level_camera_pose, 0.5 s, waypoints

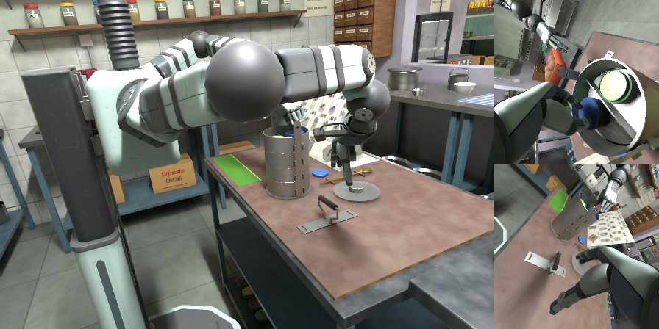R 185 292 635, 1 100 1, 0 -1 100, 81, tips 13 -10 103, 20 89 104, 5 90 105, -8 34 55. L 124 271 951, 24 96 12, -45 0 89, 9, tips 13 -23 104, 13 -53 104, 5 -37 61, -8 -34 54. Base. Camera 1268, -3 37 93, 100 9 0
R546573409501600501500499600081t500500500i500500500m500500500r500500500 L531568488524596512455500589009t500500500i500500500m500500500r500500500 B500500500

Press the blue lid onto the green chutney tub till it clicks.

Rt500499500 L531568488524596512455500589019t500505501i500491502m500500502r500500502
